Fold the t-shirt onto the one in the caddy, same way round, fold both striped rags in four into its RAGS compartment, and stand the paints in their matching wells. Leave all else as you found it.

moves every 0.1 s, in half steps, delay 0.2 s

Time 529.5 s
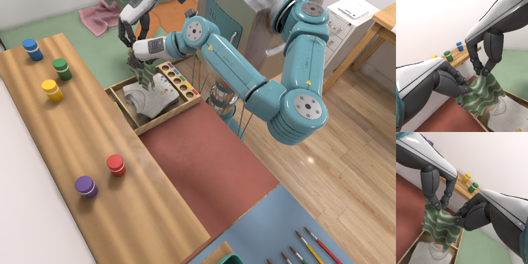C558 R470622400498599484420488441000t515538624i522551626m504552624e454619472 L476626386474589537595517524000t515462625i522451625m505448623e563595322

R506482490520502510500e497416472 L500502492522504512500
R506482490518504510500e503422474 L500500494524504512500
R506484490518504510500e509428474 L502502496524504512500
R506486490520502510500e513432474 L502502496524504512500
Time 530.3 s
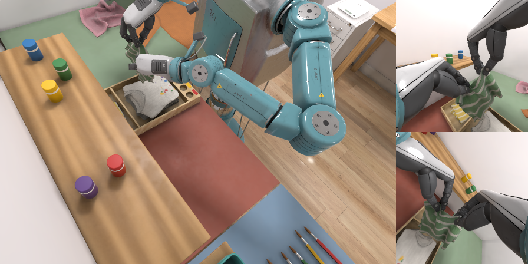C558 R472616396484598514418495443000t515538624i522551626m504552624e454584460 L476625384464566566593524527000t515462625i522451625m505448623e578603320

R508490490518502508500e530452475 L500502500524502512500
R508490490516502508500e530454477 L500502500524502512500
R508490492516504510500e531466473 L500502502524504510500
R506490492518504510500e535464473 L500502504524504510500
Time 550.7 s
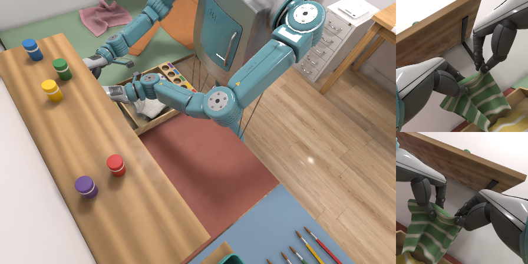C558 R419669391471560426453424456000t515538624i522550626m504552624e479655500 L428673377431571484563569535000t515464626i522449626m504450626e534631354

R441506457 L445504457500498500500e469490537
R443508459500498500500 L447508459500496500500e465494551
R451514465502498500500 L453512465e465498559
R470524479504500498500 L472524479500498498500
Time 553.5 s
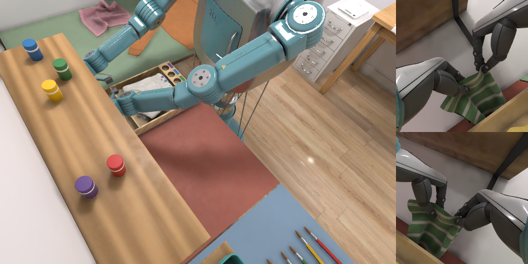C558 R404682379477566429449429451000t515538624i522550626m504552624e473645473 L413686365436575485566564539000t515464626i522449626m504450626e523632374

R537510525502502496500 L533508525504502496500e519504466
R535510525504502496500 L533512525504502494500
R533510525504500494500 L533512525504502494500
R533512525504502494500 L533514525504502494500
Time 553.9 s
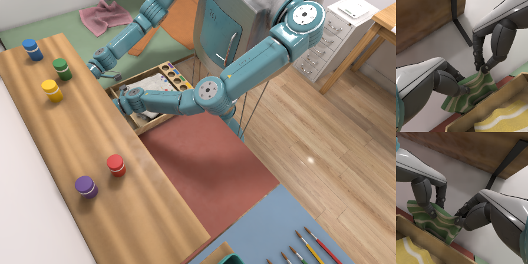C558 R412684384478568431446432450000t515538624i522550626m504552624e475651485 L420688371438578488569561540000t515464626i522449626m504450626e528634365

R535516525504502494500 L532516523504502494500
R532516523506500494500 L530516523506502494500
R530516523506500494500 L530518523506502494500
R528518523504502494500 L530520523506502494500e510504492
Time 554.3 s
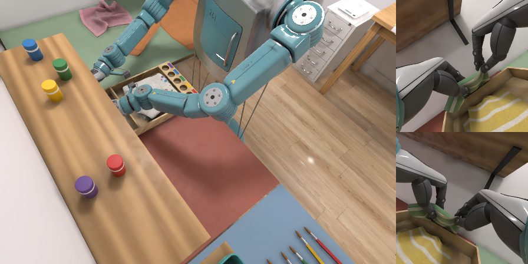C558 R419687390480572433443436449000t515538624i522550626m504552624e476653495 L428691376442581491572556541000t515464626i522449626m504450626e532635361

R530520521504500494500 L530520521504502494500
R526518519506500494500 L526516519504500494500
R522518518506500494500 L524518520504500494500
R516512514 L518514516504500494500
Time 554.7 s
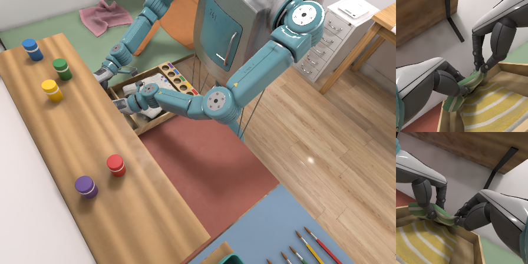C558 R425691395483575436440441447000t515538624i522550626m504552624e477653502 L434695381445583495575552542000t515464626i522449626m504450626e535637359

R512510510502500498500 L512510510
L506504504
R502502502
hold
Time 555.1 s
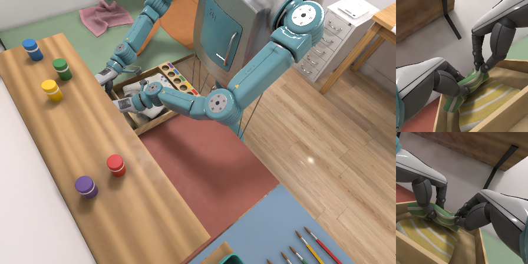C558 R429694398485577438438443446000t515538624i522550626m504552624e477653505 L438698384448585497576548543000t515464626i522449626m504450626e537638359

L500500500
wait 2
R502502502502500498500 L502502502502500498500
R506504504502500496500 L506504506502500496500
R510504506504500496500 L508504508504500494500
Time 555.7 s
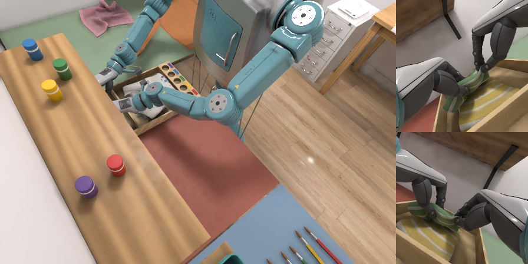C558 R429694398485577438438444445000t515538624i522550626m504552624e477653505 L438698384448585497576548543000t515464626i522449626m504450626e537639359

R512508508506500494500 L510506508506500494500
R512510510506500492500 L512506510506500492500
R514510510506498492500 L512506512506500490500
R514510510508498490500 L510506510508502488500
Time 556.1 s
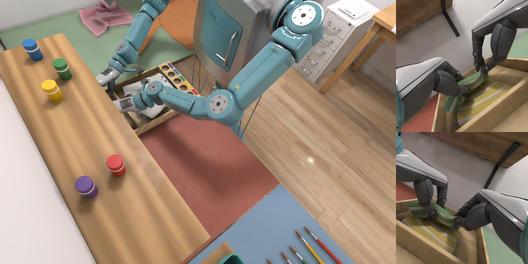C558 R431695399488579441436448444000t515538624i522550626m504552624e475652507 L440699386452588500578543545000t515464626i522449626m504450626e537639358

R514514512510498488500 L510506508510502488500
R512512510510498488500 L508504506508502488500
R510512508510498490500 L506504506508502490500e492488492
R506510506508498492500 L504504506506502492500
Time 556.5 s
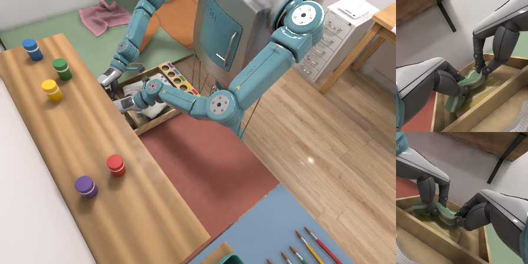C558 R435698402495584445433457440000t515538624i522550626m504552624e471648509 L443701388459591505582534547000t515464626i522449626m504450626e538638357

R504508506506498494500 L502502502504500492500
L502500502
hold
hold
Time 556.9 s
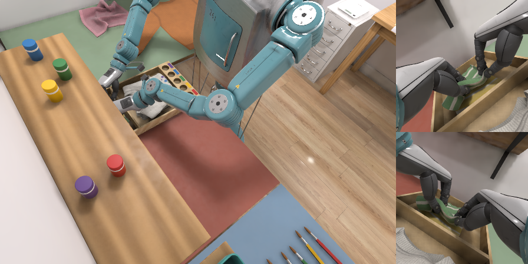C558 R436700403500586449431463437000t515538624i522550626m504552624e467644510 L444701389465593509584527547000t515464626i522449626m504450626e536636356

hold
hold
hold
R502500498
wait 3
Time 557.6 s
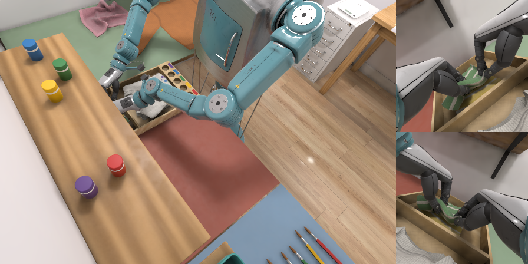C558 R436700403500586449431463437000t515538624i522550626m504552624e467644510 L444701389465593509584527547000t515464626i522449626m504450626e536636356

Rt503525489i497481491m501496498 Lt503469487i497518492m501510495
Rt502511495i498497498m500504500 Lt501485493i499504497m500498497
Rt501494500i499511500m500512502 Lt500504498i499489500m500490498
Rt501488501i500515501m500514502 Lt500511499i499484501m500486500
Rt501485501i500517500m500512501 Lt500514500i499482500m500485500
Rt500491501i500509499m500505500 Lt500510500i500489499
Rt500497500i500503499 Lt500504500i500497499m500495500
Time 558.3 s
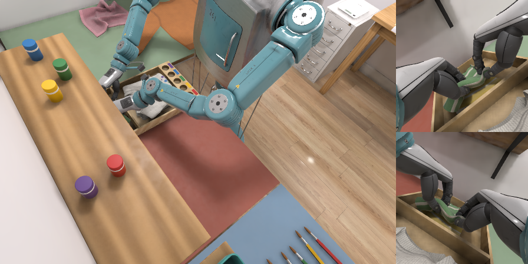C558 R436700403500586449431463437011t515535624i521559626m504563625e467644510 L444701389465593509584527547010t515466624i521441626m504441625e536636356

Lm500499500
hold
Lt500499500
hold
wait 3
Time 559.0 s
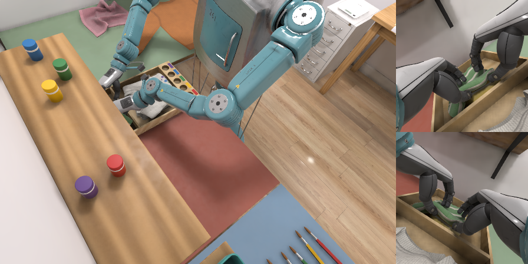C558 R436700403500586449431463437027t515526624i521568625m504568625e467644510 L444701389465593509584527547028t515475624i521432625m504431625e536636356

R500490500 L500490500
R500478500500502500500 L502480500
R500466502502502500500 L504466498
R502458504504502500500 L508458498500502498500
R502452506506502500500e474466513 L514452498500502496500
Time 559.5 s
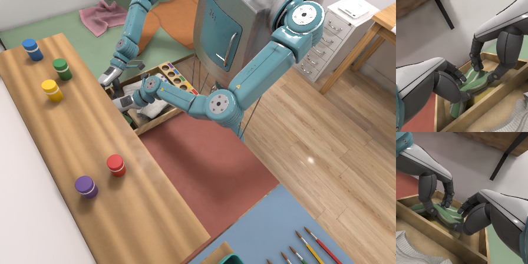C558 R436697403500586450431463438027t515526624i521568625m504568625e467643510 L444698389465593509584527547028t515475624i521432625m504431625e536635355

R504450510508504502500e472462513 L520450500498500494500
R504450516510504502500 L524448500498498494500
R504452522512504502500 L530452497498498494500e503470472
R504454524514506500500 L534454497498498492500
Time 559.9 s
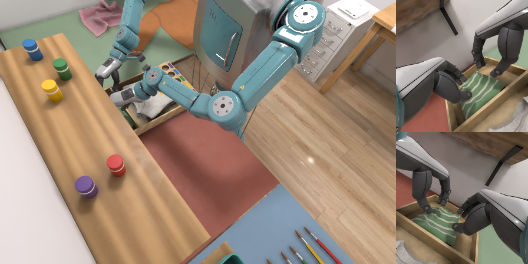C558 R437687405498589454430466438027t515526624i521568625m504568625e462637513 L448688389468594508585525547028t515475624i521432625m504431625e537630350

R507456526514506500500 L536454495496498492500
R507454526514504502500 L534452493496500492500
R504454524516506502500 L532452495496500492500
R504454524516506500500 L532452491496498492500e504468480
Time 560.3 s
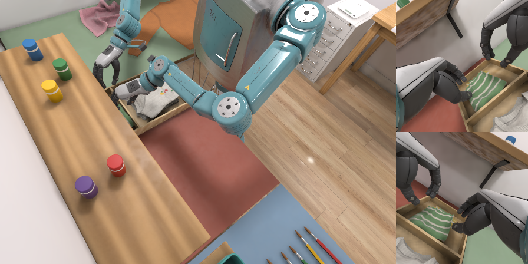C558 R438677411496593463427472437027t515526624i521568625m504568625e457630516 L455678388473596506585522547028t515475624i521432625m504431625e538624344

R502456524516506500500 L532456491494498492500e504468482
R502458524514504500500 L528458489494498494500e504472484
R502464522512504500500 L524462492496498494500
R502472518510504500500 L520470492
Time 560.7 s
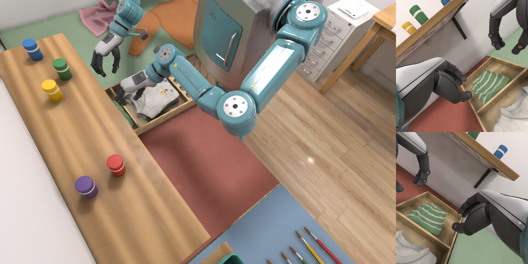C558 R439667416494596474425478438027t515526624i521568625m504568625e454623518 L462668386478597502586519547028t515475624i521432625m504431625e540618339

R500480512508502502500 L514478494498500496500
R500490506 L508490498
R500498502502500500500
R500500500 L500500500
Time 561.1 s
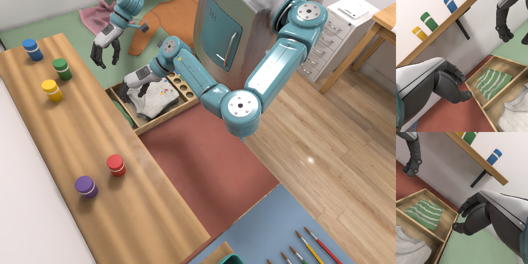C558 R439662420493598481424482438027t515526624i521568625m504568625e453619518 L466662384480598500586517548028t515475624i521432625m504431625e541614337

hold
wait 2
R500496500 L500496500
R500486500e508502500 L500488500e512516506
R500474500e516500500 L500474500e520522514
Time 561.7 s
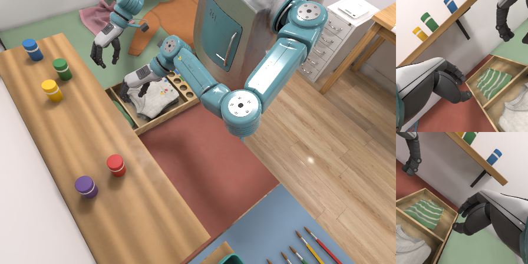C558 R439662420493598481424483438027t515526624i521568625m504568625e453619518 L466662384481598500586517548028t515475624i521432625m504431625e541614337

R502464500e520492500 L502464500e522512518
R500454500e518484500 L500454500e520500520
R500446500e516478498 L500446500498500502500e516494520
R500452500e514476500 L500452500e514488518
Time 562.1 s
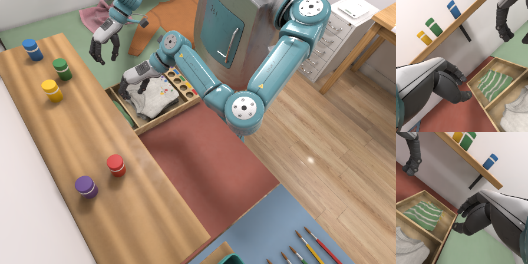C558 R439657420493598481424483438027t515526624i521568625m504568625e455618518 L466657384481598500586517548028t515475624i521432625m504431625e544617339

R500458500e514474500 L500458502e512484516
R500460500e514472500 L500460500e512480516
R500458500e512470500 L500458500e512478516
R500458500e512470500 L500460500e510478516
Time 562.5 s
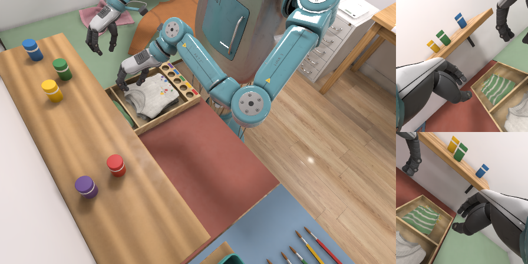C558 R439646420493598481424483438027t515526624i521568625m504568625e458613518 L466646384480598499586518547028t515475624i521432625m504431625e547614343

R498458500e512472498 L500460500e508478516
R500460500e512472498 L500460500e508478516
R500462500e512470498 L500460500e508476516
R500460500e512470498 L500460500e508476516
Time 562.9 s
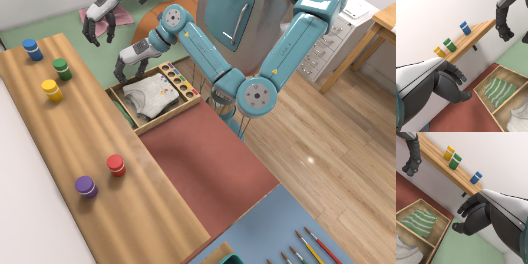C558 R439637420493598481424483438027t515526624i521568625m504568625e461607517 L466637384480598499586518547028t515475624i521432625m504431625e550609346

R500460500e512472498 L500460500e508478518
R500462500e512474496 L500460500e508480520
R498460500e514476496 L498460500e508482524
R500464500e516478496 L498466500e511486526
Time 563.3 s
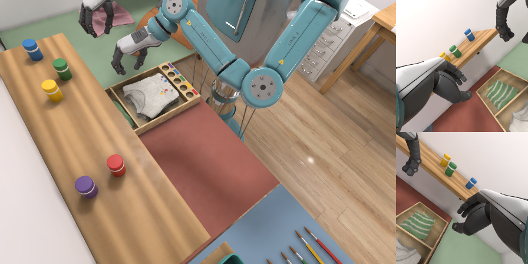C558 R439628420493598481424483438027t515526624i521568625m504568625e463600517 L466628384480598499586518547028t515475624i521432625m504431625e552604350

R500476500e518484496 L500476500e513490528
R500488500e516498496 L500488500502500500500e511504526
Re510506496 L500498500e506510516
Le500508508
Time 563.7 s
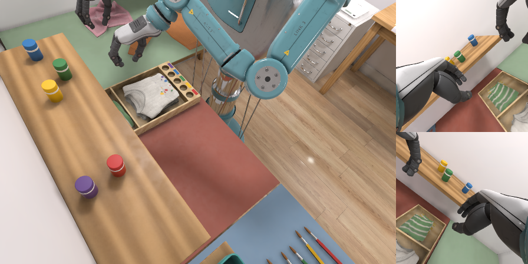C558 R439621420493598481424483438027t515526624i521568625m504568625e467596516 L466621384480598499586518547028t515475624i521432625m504431625e554601355

hold
R500498500
Rt500499500i500501500m500501500 L502498500
R498496502t500493500i500506500m500507500 L508500494498500498500
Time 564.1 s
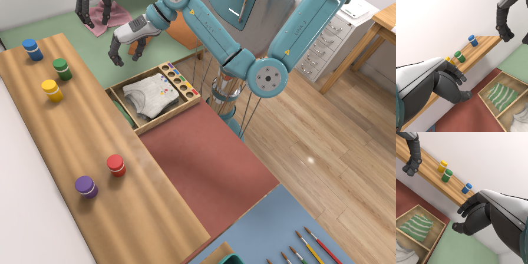C558 R439621420493598481424483438027t515526624i521568625m504568625e468597515 L466621384480598500586517548028t515475624i521432625m504431625e555603357

R494492504502500500500t500488500i500512500m500512500 L516504488
R490484508504498498500t500488500i500512500m500512500 L528506479500502498500
R486478512506498498500 L539508469500504496500
R482472514508496498500t500496500 L549510463498504496500
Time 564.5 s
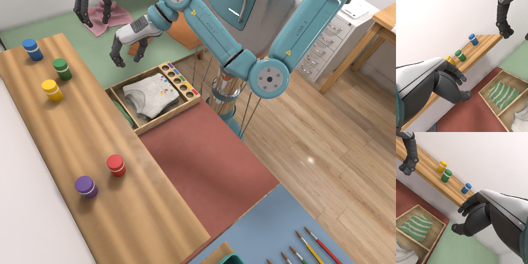C558 R438620421493598481424483438038t515521624i521573625m504574625e468596515 L468621383481598499586517547028t515475624i521432625m504431625e556603356

R482470514508496498500 L555514459498504494500
R480468516508496498500 L557514457498506494500
R480468518508496498500 L557514457498506494500
R480468518508496498500 L559514457498504494500e567480463
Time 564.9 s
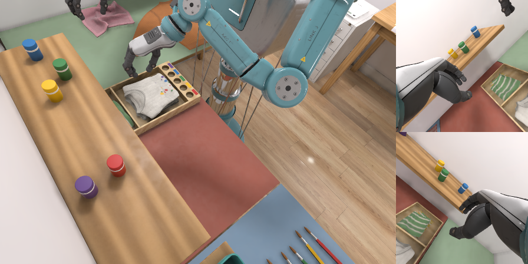C558 R435615424495599486425487435054t515513624i521581625m504581625e464592516 L478624375484599499588515545028t515475624i521432625m504431625e567603350

R480468516508496498500 L557514457498504494500e567474463
R478468516508496496500 L557514457498504494500
R478470516508496496500 L557514457498504494500
R480470516508496498500 L553512459498504496500
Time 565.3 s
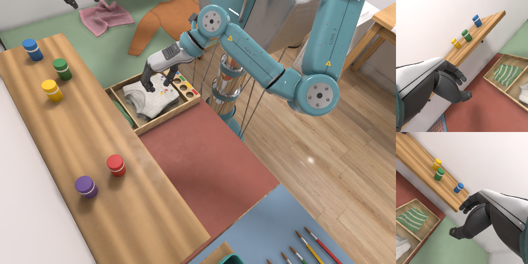C558 R431608428497600492427492432054t515512624i521581625m504581625e461586516 L490627366488599498590512541028t515475624i521432625m504431625e581599342

R484472514508496500500 L549510461498504496500
R486478510506496500500 L541510469500504496500
R490486508504498498500 L530508477500502496500
R494492506 L516504488
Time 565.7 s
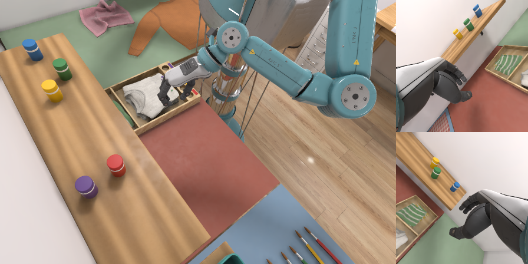C558 R427601431499600498429498430054t515512624i521581625m504581625e459582516 L502629357491599496592510538028t515475624i521432625m504431625e595593337

hold
hold
L500500498
hold
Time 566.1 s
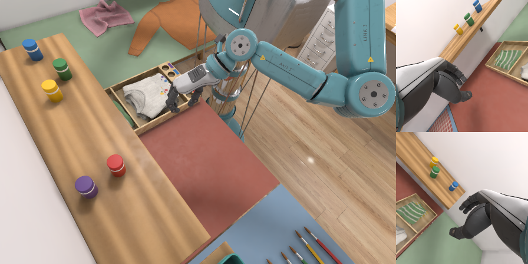C558 R426599433500600499430500429054t515512624i521581625m504581625e458580515 L506630354492600496592508537028t515475624i521432625m504431625e600589335

L500500500
B500505504
B501515514
R502498496 B501528527
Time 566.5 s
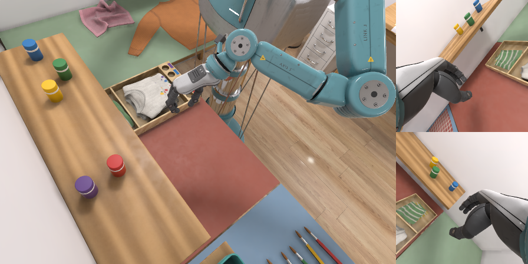C558 R426599432500600499430500429054t515512624i521581625m504581625e458580515 L507630354492600496592508537028t515475624i521432625m504431625e600589335

B501540538
B502549547
B502555554
B501559558
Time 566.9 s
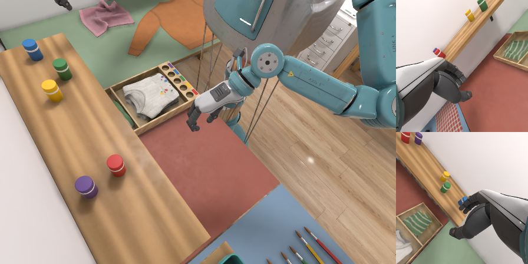C558 R435599408500600499437500423054t515512624i521581625m504581625e459580497 L523630337493600496588508546028t515475624i521432625m504431625e615590329

B500561558
B501559556
B501553552
B501545545
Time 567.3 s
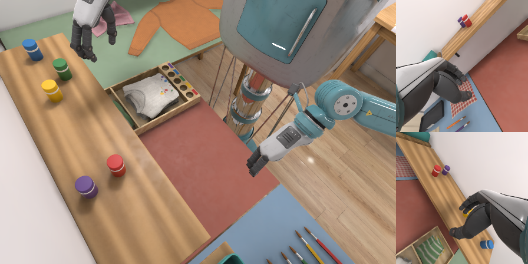C558 R460599363500600500451500413054t515512624i521581625m504581625e467580456 L559630309494600495579508561028t515475624i521432625m504431625e650589318

R496500504500500500500 B501535535
R496500504 B501524523
B500511511
hold
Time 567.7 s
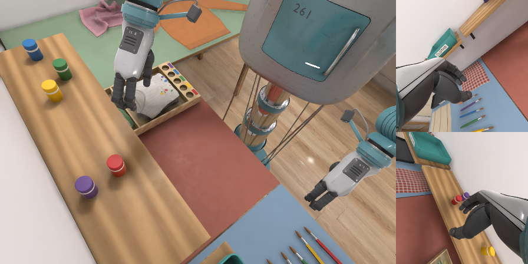C558 R483599334500600500463500407054t515512624i521581625m504581625e479580425 L588630294494600494570509571028t515475624i521432625m504431625e679589313

hold
hold
hold
hold
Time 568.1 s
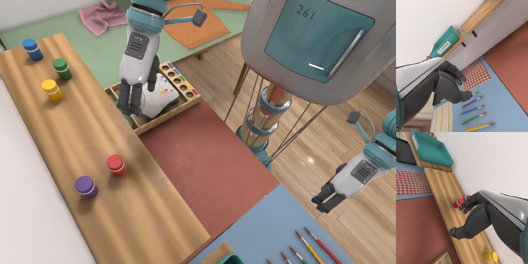C558 R484599333500600500464500407054t515512624i521581625m504581625e481580421 L590630294495600494570508571028t515475624i521432625m504431625e683589313

hold
hold
hold
hold
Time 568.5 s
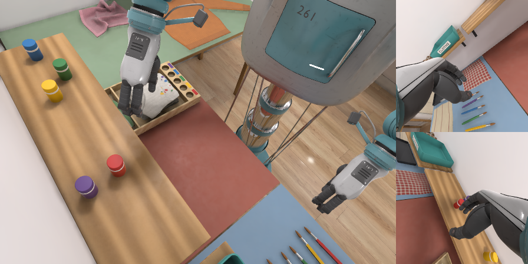C558 R484599332500600500464500407054t515512624i521581625m504581625e481580421 L590630293494600494570508571028t515475624i521432625m504431625e683589313

R498500490
R492500480
R485502470
R481504460500502500500
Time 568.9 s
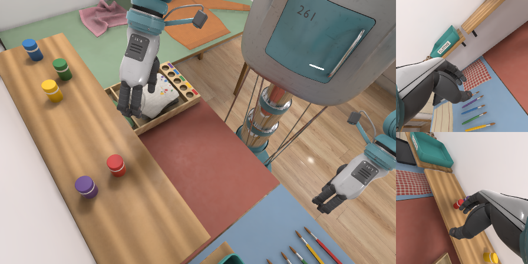C558 R484599331500600500464500407054t515512624i521581625m504581625e481580420 L590630293494600494570508571028t515475624i521432625m504431625e683589313

R481506454
R479508452
R479512454500502502500
R479514454
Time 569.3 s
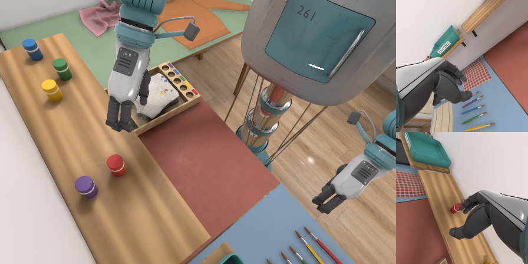C558 R480600322501600500463500407054t515512624i521581625m504581625e482579413 L590630293495600494570508571028t515475624i521432625m504431625e683589313

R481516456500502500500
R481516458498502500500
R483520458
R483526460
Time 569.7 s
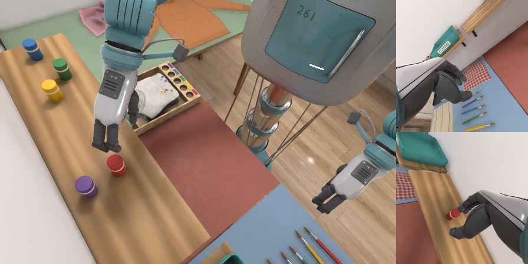C558 R476603313500600501462501407054t515512624i521581625m504581625e485578405 L590630293495600494570508571028t515475624i521432625m504431625e683589313

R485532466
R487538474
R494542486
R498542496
